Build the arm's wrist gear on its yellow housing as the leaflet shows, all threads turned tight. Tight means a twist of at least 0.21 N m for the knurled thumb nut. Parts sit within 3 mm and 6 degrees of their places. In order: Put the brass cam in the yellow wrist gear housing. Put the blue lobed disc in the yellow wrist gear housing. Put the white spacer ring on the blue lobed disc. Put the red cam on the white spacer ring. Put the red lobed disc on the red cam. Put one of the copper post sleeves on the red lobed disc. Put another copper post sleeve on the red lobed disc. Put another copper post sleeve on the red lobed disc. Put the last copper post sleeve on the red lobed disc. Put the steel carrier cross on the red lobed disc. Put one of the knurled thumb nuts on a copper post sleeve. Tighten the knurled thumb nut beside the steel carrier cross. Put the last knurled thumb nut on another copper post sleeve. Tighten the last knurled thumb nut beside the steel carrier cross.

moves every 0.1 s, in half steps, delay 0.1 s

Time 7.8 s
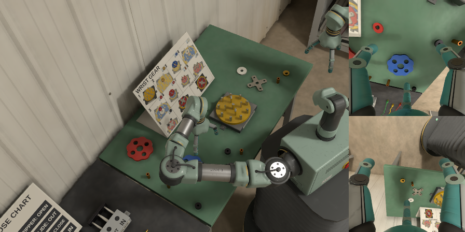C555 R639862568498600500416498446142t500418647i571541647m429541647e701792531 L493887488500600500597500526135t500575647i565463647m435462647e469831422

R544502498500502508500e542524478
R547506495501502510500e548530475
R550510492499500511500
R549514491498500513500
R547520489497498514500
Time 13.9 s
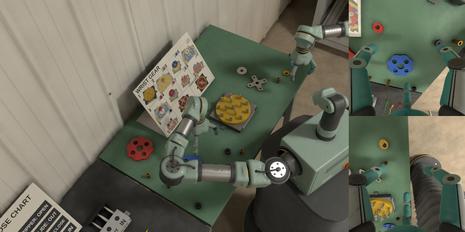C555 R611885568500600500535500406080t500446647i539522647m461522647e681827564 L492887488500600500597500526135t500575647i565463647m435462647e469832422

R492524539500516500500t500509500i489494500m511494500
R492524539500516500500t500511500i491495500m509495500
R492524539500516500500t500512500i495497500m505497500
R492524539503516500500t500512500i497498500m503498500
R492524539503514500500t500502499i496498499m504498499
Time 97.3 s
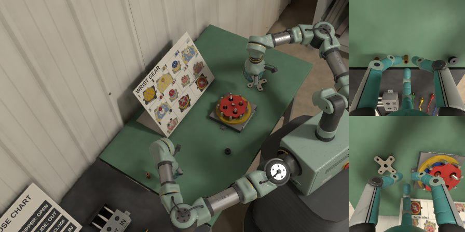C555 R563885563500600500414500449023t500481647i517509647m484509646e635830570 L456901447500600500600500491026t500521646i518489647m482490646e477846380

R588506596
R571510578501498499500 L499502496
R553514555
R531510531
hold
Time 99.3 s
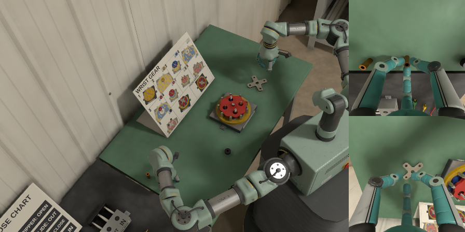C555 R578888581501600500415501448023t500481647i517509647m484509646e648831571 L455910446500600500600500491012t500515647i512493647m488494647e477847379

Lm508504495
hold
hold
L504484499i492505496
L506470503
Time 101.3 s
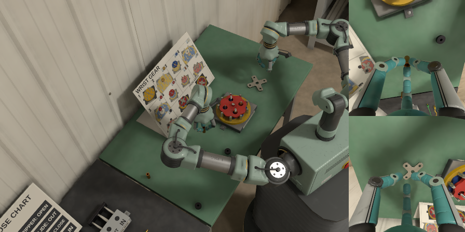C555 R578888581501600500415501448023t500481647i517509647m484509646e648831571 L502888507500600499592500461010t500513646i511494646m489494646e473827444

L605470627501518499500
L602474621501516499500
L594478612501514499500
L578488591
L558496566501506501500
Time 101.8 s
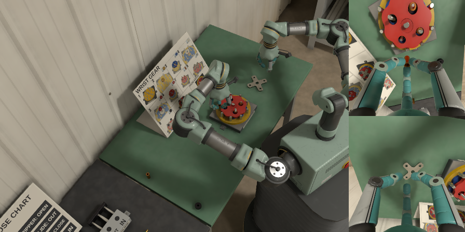C555 R578888581501600500415500448023t500481647i517509647m484509646e648831571 L520884531500600499587499451010t500513646i511494646m489494646e485823470

L535500538501504501500
hold
hold
hold
L500496497501500499500
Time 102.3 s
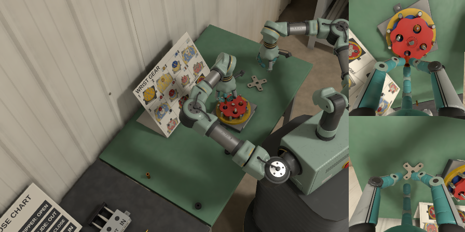C555 R578888581500600500415500448023t500481647i517509647m484509646e648831571 L524884536500600500587500450010t500513646i511494646m489494646e489823475

hold
L500500497
L500514497501500499500
L500528497503500497500
L499532499
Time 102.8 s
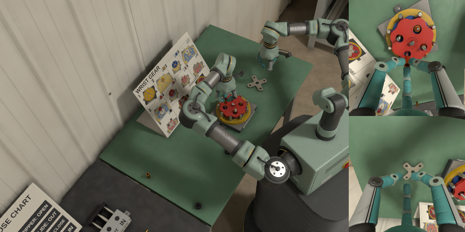C555 R578888581500600500415500448023t500481647i517509647m484509646e648831571 L524886536501600500586500450010t500513646i511494646m489494646e489824475

L500530497
L500530497501500499500
L500534497
L500538497
L500538497
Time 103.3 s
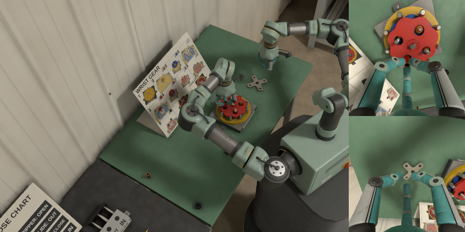C555 R578888581500600500415500448023t500481647i517509647m484509646e648831571 L524893536502600501587499450010t500513646i511494646m489494646e487829475

L500532497
L500524497t500495498i494504497m505503497
Lt500498499i498501499m502501499
Lt500501500i501500500m499500500
Lt500502500i502499500m499499500
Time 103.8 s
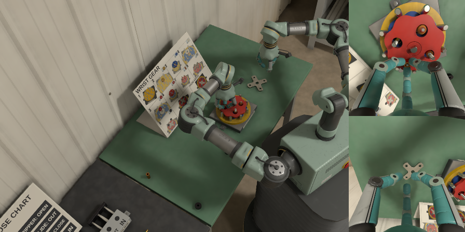C555 R578888581501600500415500448023t500481647i517509647m484509646e648831571 L524898536502600501587499450012t500514646i512493647m487493646e487832476

Lt500503500i503499500m498498500
Lt500504500i503498500m497498500
Lt500502500i504498500
Lt500502500i503498500m498499500
Lm499499500
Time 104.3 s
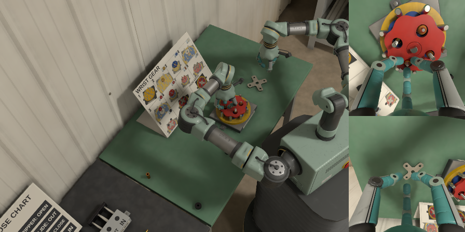C555 R578888581501600500415500448023t500481647i517509647m484509646e648831571 L524898536502600501587499450021t500519646i516491647m484491646e487832476

Lm499499500
hold
hold
hold
hold
L499498496
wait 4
L500462497
L496432493t500502500i501499500m499499500
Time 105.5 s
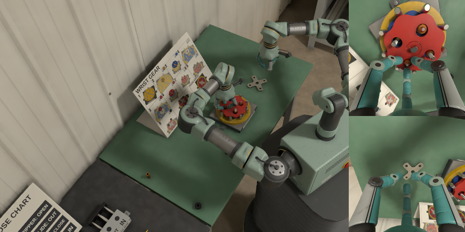C555 R578888581501600500415500448023t500481647i517509647m484509646e648831571 L524898536502600501587499450023t500519646i517491647m483490646e487832475

L476426476500496500500
L450446454500494500500i501499500
L418474431500488500500
L396494413499484499500m499500500
L383504404499478499500
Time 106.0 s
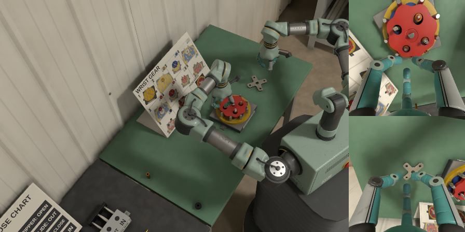C555 R578888581500600500415500448023t500481647i517509647m484509646e648831571 L516888530501600502588499453026t500521646i518490647m482490646e481826464

L379510399497476500500
L380514398499474501500
L380516398499472501500
L382516400499470501500
L380516398499468501500
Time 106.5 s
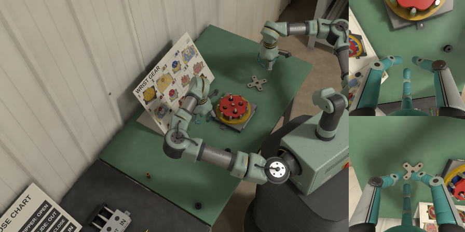C555 R578888581501600500415500448023t500481647i517509647m484509646e648831571 L492891510502600501595499469026t500521646i518490647m482490646e471829439

L379518399499468501500
L379518399499468501500
L382518400499468501500
L382518400499470501500
L382520400499470501500
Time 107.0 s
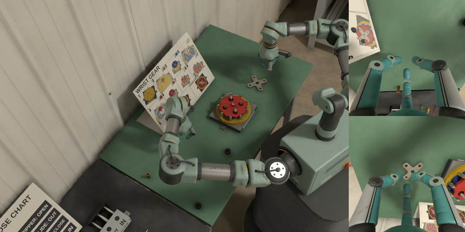C555 R578888581501600500415500448023t500481647i517509647m484509646e648831571 L469895490501600501599499490026t500521646i518490647m482490646e468833417

L382520400499470501500
L382522400499472501500
L383522401499474501500
L387522406500478503500
L395524412500482503500
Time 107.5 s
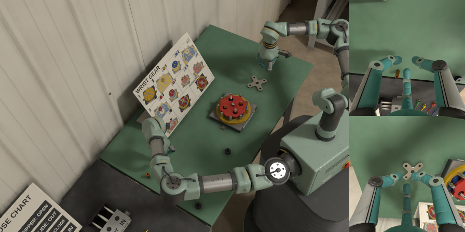C555 R578888581501600500415501448023t500481647i517509647m484509646e648831571 L445899471501600501600499509026t500521646i518490647m482490646e470838403

L417524427499486501500
L440520446499490501500
L466512469
hold
hold
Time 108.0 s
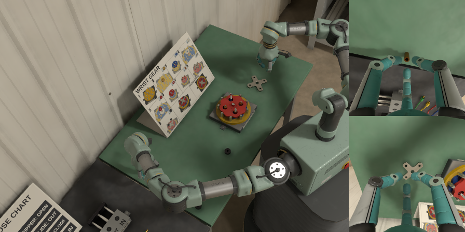C555 R578888581501600500415501448023t500481647i517509647m484509646e648831571 L431904459501600500599499517026t500521646i518490647m482490646e470840400

L501498499
hold
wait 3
L506494500
hold
L504494502
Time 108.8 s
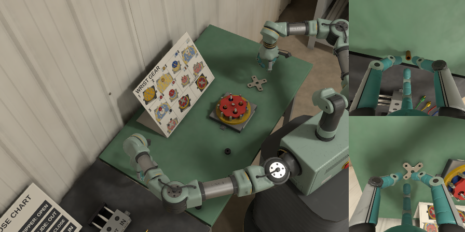C555 R578888581501600500415501448023t500481647i517509647m484509646e648831571 L431904459500600500599500517026t500521646i518490647m482490646e470840400

L504496502
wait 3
Rm499501500
Rt500491503i508505503m492505503
Rt500474505i525515506m474515506
Rt500454503i541524503m459523503
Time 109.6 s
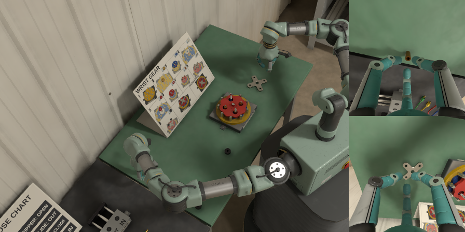C555 R578888581501600500415501448033t500475649i521512648m479512648e648831571 L431904459500600500599500517026t500521646i518490647m482490646e470840400

Rt500450498i544526497m456525498
Ri532518494m468518494
Rt500481495m483510495
Rt500492497
hold
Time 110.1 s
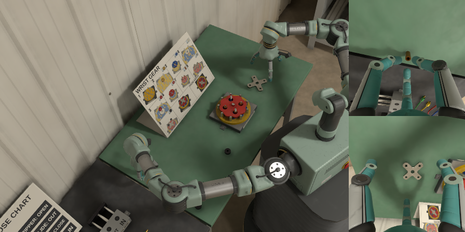C555 R578888581501600500415501448142t500419647i570540647m430540647e648831571 L431904459500600500599500517026t500521646i518490647m482490646e470840400

hold
Rt500501500 L507508499
L510520502
L510526502
L507524502t500496500i496502500m503502500
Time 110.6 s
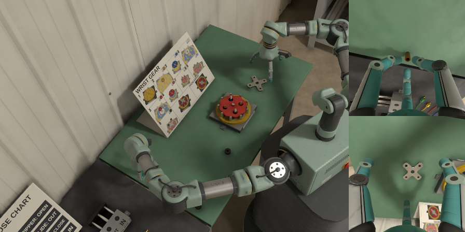C555 R578888581501600500415501448142t500418646i571541647m429541647e648831571 L432906459500600500599500517026t500521646i518490647m482490646e470841400

L504518499i496503500m504502500
L504512499t500496500i496503500m504502500
Lt500496500i495503500m504502500
Lt500496500i495503500m504502500
Lt500496500i495503500m504502500
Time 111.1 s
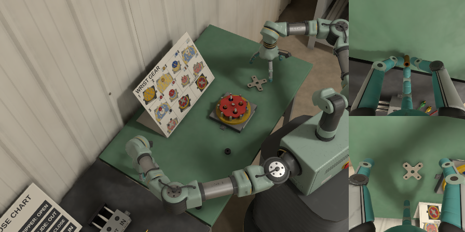C555 R578888581501600500415501448142t500418646i571541647m429541647e648831571 L432910459500600500599500517015t500515646i513493647m486492647e470842400

L501498499i499500500m505503500
Lt500498499i495502497m504502498
Lt500494497i490505494m508505495
Lt500493496i490506494m508505494
hold
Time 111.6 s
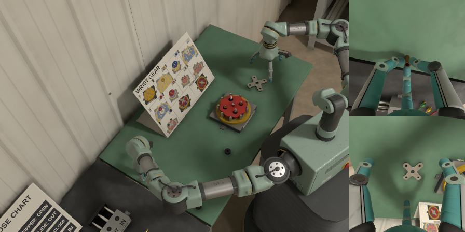C555 R578888581501600500415501448142t500418646i571541647m429541647e648831571 L432910459500600500599500517010t500514646i511494647m488494647e470842400

Lt500494497
Lm508504496
Rt500505500i496498500m503498500 L504494499
Rt500512500i490494500m510494500 L504482499
Rt500512500i490494500m510494500 L507470502
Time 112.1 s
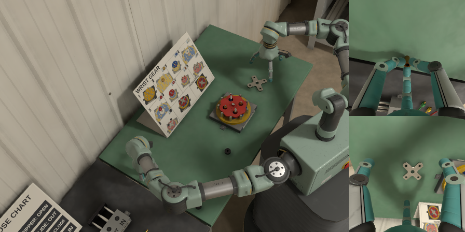C555 R578888581501600500415501448142t500421647i568539647m431539647e648831571 L432910459500600500599500517010t500513646i511494646m488493646e470842400

Rt500510500i491495500m509495500 L522452515
Rt500506500i491495500m509495500 L541438533500502500500
Rt500505500i491495500m509495500 L572436559
Rt500505500i491495500m509495500 L594440579500504500500
Rt500506500i491495500m509495500 L610450592499504501500
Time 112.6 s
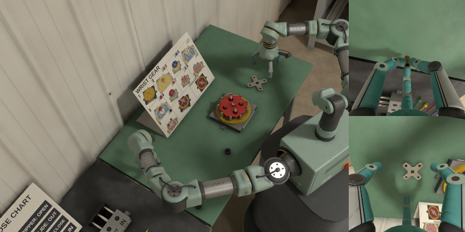C555 R578888581501600500415501448108t500436647i553530647m447530647e648831571 L439901465500600500599500516010t500513646i511494646m488493646e470839402

Rt500507500i491495500m509495500 L619456598500506500500e494468568
Rt500508500i490495500m510495500 L623464599500506500500
Rt500508500i490494497m510494498 L623468599500506500500
Rt500508500i490494493m510494493 L624470601500506500500
Rt500508500i490494490m510494490 L624472601500506500500
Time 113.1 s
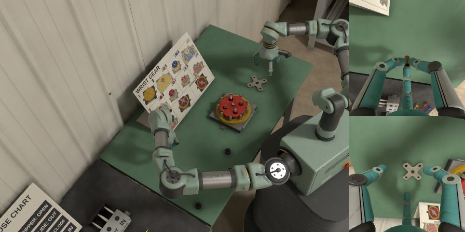C555 R578888581501600500415501448078t500447647i538522645m462522646e648831571 L461893485500600500599500513010t500513646i511494646m488493646e469833416

Rt500510497i496498494m504498494 L624474601501508499500
Rt500512492i498499495m503498495 L625476602501508499500
Rt500510492i500500499m500500499 L624478601501508499500
Rt500503501i495497497m505497497 L625478602500508500500
Rt500498502i499500500m500500499 L625478602500508500500
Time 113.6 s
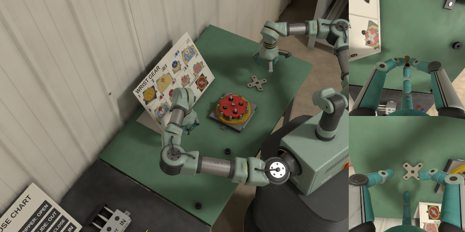C555 R578888581501600500415501448056t500463639i531518637m469518637e648831571 L484889505500600500600500508010t500513646i511494646m488493646e471829439

Rt500502496 L625480602
Rt500503496i498499499m502499499 L624480601501506499500
Rt500501497i501500500m499500500 L624480601501506499500
Rt500500498 L624482601501506499500
Rt500501498 L624484601501506499500
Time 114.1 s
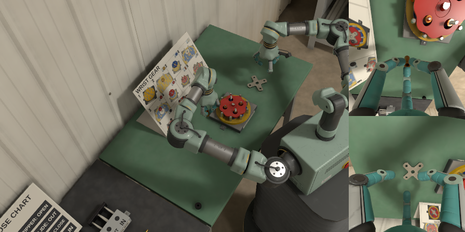C555 R578888581501600500415501448053t500464638i529517636m471517635e648831571 L508885526500600500600500503010t500513646i511494646m488493646e481825464

L620486596501506499500
L611490589
L590496572
L567500553500502500500
L540502529
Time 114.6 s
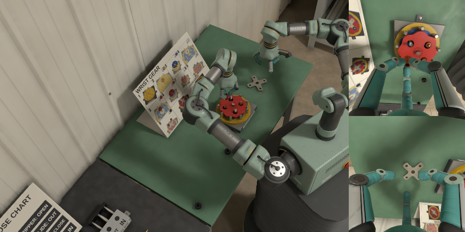C555 R578888581501600500415500448053t500465636i530517636m470517636e648831571 L529884544500600499600500500010t500513646i511494646m488493646e496824483

L519500512
hold
L501498499503500500500
hold
hold
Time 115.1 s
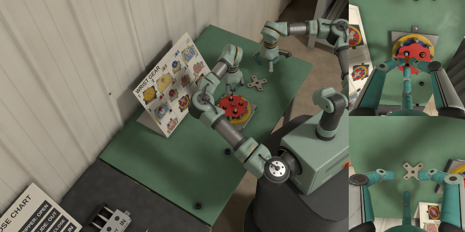C555 R578888581500600500415500448053t500465636i530517636m470517636e648831571 L532884547500600500600500500010t500513646i511494646m488493646e498825486

hold
hold
Li492505496m507505496
L497498494
R496496496 L496498493
hold
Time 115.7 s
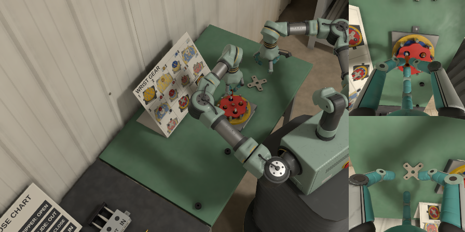C555 R578888581500600500415500448053t500465636i530517636m470517636e648831571 L532884547500600500600500500010t500513646i511494647m488494646e498825485

hold
hold
hold
L500504497501500499500
L500512497504500499500
L499516499
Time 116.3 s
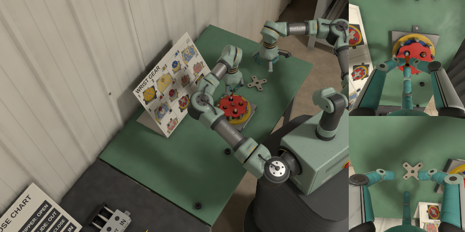C555 R578888581500600500415500448053t500465636i530517636m470517636e647831571 L532885547500600501600500500010t500513646i511494647m488494646e497825485

L499514499
L500518497
L500526497
L500536497
L500544497
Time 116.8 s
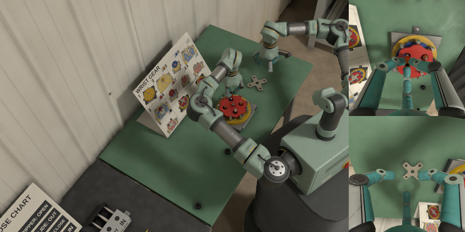C555 R578888581500600500415500448053t500465636i530517636m470517636e647831571 L532890547501600502600499500010t500513646i511494647m488494646e496829485

L499544496
L499538496
L499528496
L500520497t500495498i494505497m505503498
Lt500498499i498502499m502501499
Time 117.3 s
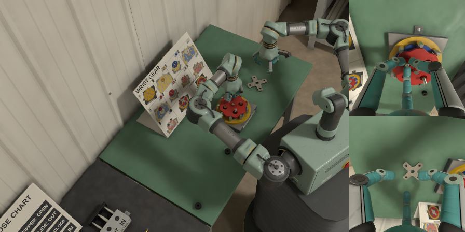C555 R578888581500600500415500448053t500465636i530517636m470517636e647831571 L532897547501600502600499500010t500514646i511494647m488494646e495833486

Lt500501500i500499500m499500500
Lt500502500i502499500m498499500
Lt500503500i503498500m497498500
Lt500504500i504498500m497498500
Lt500502500i504497500
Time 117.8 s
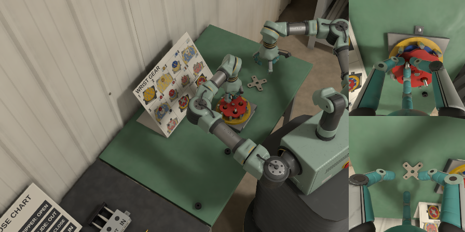C555 R578888581500600500415500448053t500465636i530517636m470517636e647831571 L532898547500600502600500500018t500517646i514492647m485492646e495834486

Lt500502500
Lm499499500
hold
hold
L500496497
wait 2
R489510497 L500462497
R475526499 L499430493500498500500
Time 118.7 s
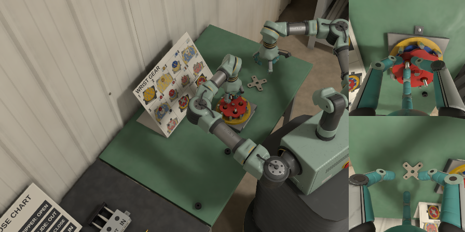C555 R578888581500600500415500448053t500465636i530517636m470517636e647831571 L532898547501600502600499500023t500519646i517490647m483490646e495833486

R455548501 L494420473500480500500
R439566504 L490436447499460499500
R433576504501500501500 L484458426499438499500e458494454
R435578503 L481474414499422499500e450506445
R450566502 L480484413499412499500
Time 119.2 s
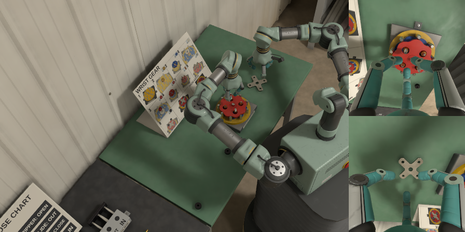C555 R568899582501600500415500448054t500465636i530517636m470517636e637838571 L530886540501600502598499521023t500519646i517490647m483490646e490827478

R466550501 L481490414499408499500
R484530501 L483494418499406499500
L485496421499406499500
L486496426497406500500
L485496427497406500500
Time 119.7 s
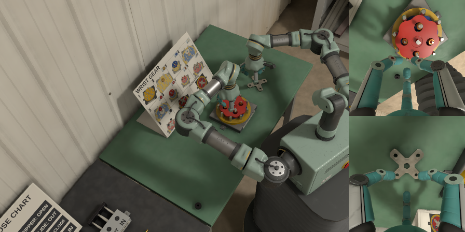C555 R563907582500600500415500448054t500465636i530517636m470517636e632843571 L527885524501600502567498574023t500519646i517490647m483490646e482830467

R500498497 L486496429497404500500
L485498427499404499500
L485498427499406499500
L485500424499406499500
L485500421497406500500
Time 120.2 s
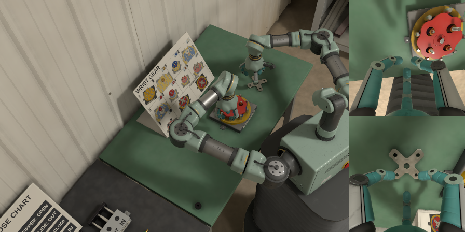C555 R563907582500600500415500448054t500465636i530517636m470517636e632843571 L524885510501600501509499600023t500519646i517490647m483490646e476834457

L484500417499406501500
L483502416499410501500e473536441
L483504416499416501500e473532435
L485510424497432500500e477530439
L487512439499448499500e485528451
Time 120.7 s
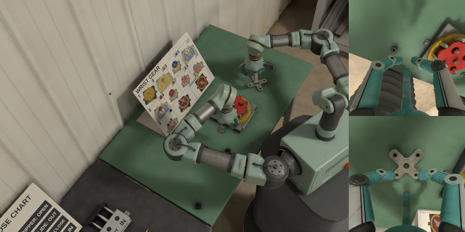C555 R562907582500600500415500448054t500465636i530517636m470517636e632843571 L521886494500600501451499587023t500519646i517490647m483490646e471840445

L493510460499468499500e491522470
Le496508484
hold
hold
hold
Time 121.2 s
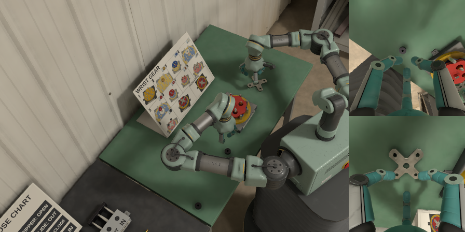C555 R562907582500600500415500448054t500465636i530517636m470517636e632843571 L519888488501600500436500577023t500519646i517490647m483490646e469842441

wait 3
L504498499
R504498499
hold
L503498500
hold
hold
Lt500503501i503499501m497498501
Lt500518505i516491504m484491505
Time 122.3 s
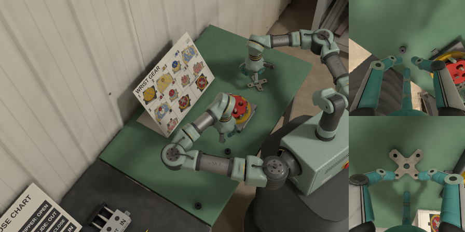C555 R563907582500600500415500448054t500465636i530517636m470517636e633843571 L519888488501600500436500577023t500519646i517490647m483490647e470842441

R503496500 Lt500536506i535480505m465480506
Lt500552500i544474500m456475500
Lt500544495i539477495m461477495
hold
Lt500511497
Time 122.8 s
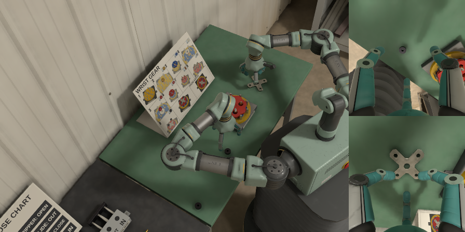C555 R563907582500600500415500448054t500465636i530517636m470517636e633843571 L519888488501600500436500577134t500576649i564463649m436463649e470842441

Lt500504499
hold
hold
R503512497 Lt500499500
R503526497
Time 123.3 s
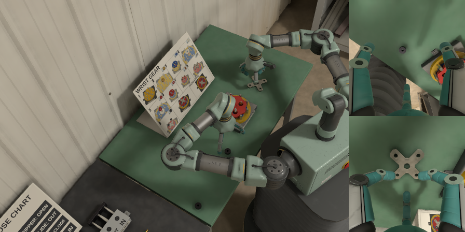C555 R563907582500600500415500448054t500465636i530517636m470517636e633843571 L519888488501600500436500577142t500583647i570459647m429459647e470842441

R504542496
R503550497
R503544497
R503536497
R501522499
